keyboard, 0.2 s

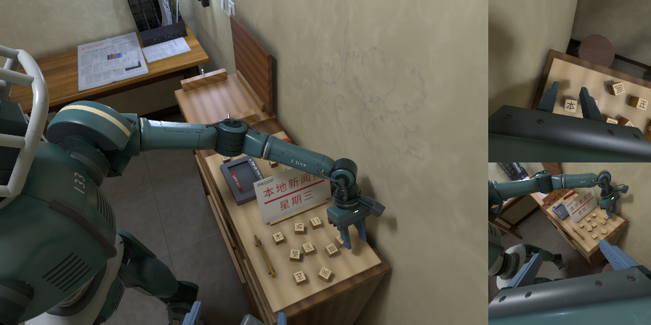R -47 467 128, 3 64 77, 99 10 -12, 110. L 236 792 408, 20 90 -39, -89 0 -45, 40. Base. Camera 1697, -6 74 67, 100 8 0

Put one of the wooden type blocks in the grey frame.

L> a7 w9
